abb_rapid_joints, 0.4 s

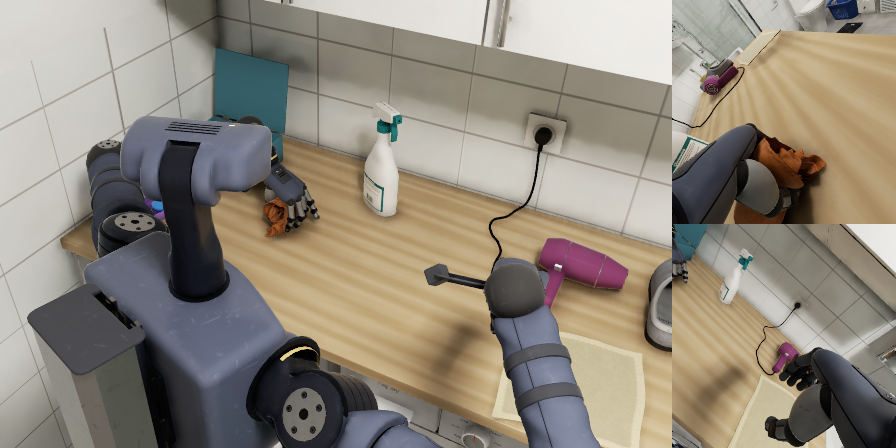R joints 136 86 -105 136 -88 64 -150, 415 -249 234, 21 10 -97, 87 43 23, 50, tips 15 14 124, 21 79 125, 4 79 125, -12 80 121, -28 81 110. L joints 76 70 -80 84 121 -73 -73, 507 369 15, 0 0 -100, -17 99 0, 21, tips 15 -24 124, 21 -60 126, 4 -60 125, -13 -56 122, -28 -106 101. Torso joints 657. Base. Camera -316 -625 980, 56 57 -60, 71 -70 1
T_ROB_R: MoveAbsJ [136.0,85.7,-104.8,136.0,-88.3,63.7,-150.2], vmax, fine, tool0;
T_ROB_R: g_MoveTo 49.8;
T_ROB_R: Set_thumb [15.0,14.4,124.3];
T_ROB_R: Set_index [21.0,78.9,125.1];
T_ROB_R: Set_middle [4.4,79.4,125.5];
T_ROB_R: Set_ring [-12.4,79.9,121.4];
T_ROB_R: Set_little [-27.8,81.3,109.6];
T_ROB_L: MoveAbsJ [75.7,69.7,-80.3,83.5,120.9,-72.8,-73.5], vmax, fine, tool0;
T_ROB_L: g_MoveTo 21.5;
T_ROB_L: Set_thumb [15.5,-23.6,124.1];
T_ROB_L: Set_index [21.3,-59.8,125.7];
T_ROB_L: Set_middle [4.0,-60.3,124.6];
T_ROB_L: Set_ring [-12.7,-56.1,122.0];
T_ROB_L: Set_little [-28.3,-106.0,101.1];
Set_torso [657.0];
Set_base [0.0,0.0,0.0];

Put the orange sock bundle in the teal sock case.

T_ROB_R: MoveAbsJ [136.0,85.8,-104.8,136.1,-88.3,63.7,-150.2], vmax, fine, tool0;
T_ROB_R: g_MoveTo 50.0;
T_ROB_R: Set_thumb [15.2,14.8,124.2];
T_ROB_R: Set_index [20.9,78.9,125.1];
T_ROB_R: Set_middle [4.4,79.5,125.5];
T_ROB_R: Set_ring [-12.4,79.5,121.4];
T_ROB_R: Set_little [-27.7,81.5,109.6];
T_ROB_L: MoveAbsJ [80.5,72.7,-81.2,85.4,121.5,-72.5,-67.0], vmax, fine, tool0;
T_ROB_L: g_MoveTo 19.8;
T_ROB_L: Set_thumb [15.7,-25.2,123.9];
T_ROB_L: Set_index [21.3,-59.4,125.6];
T_ROB_L: Set_middle [4.1,-60.0,124.0];
T_ROB_L: Set_ring [-12.4,-55.6,121.3];
T_ROB_L: Set_little [-28.0,-102.9,103.5];
